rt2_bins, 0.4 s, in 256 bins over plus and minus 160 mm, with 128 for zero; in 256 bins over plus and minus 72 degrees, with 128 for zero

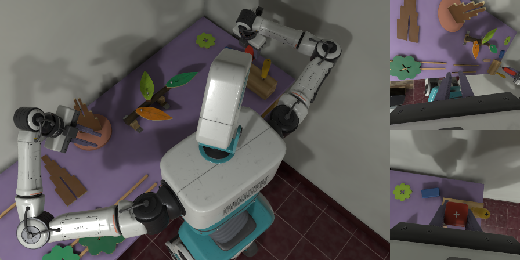R 437 -507 171, 5 -33 -94, -99 -17 1, 42. L 385 241 312, -10 -50 -86, 52 -76 39, 24. Base. Camera -269 353 1422, 38 -31 -87, -60 -80 2

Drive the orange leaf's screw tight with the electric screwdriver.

0 128 128 174 128 128 128 192 128 128 128 128 128 128 208 128 128 128
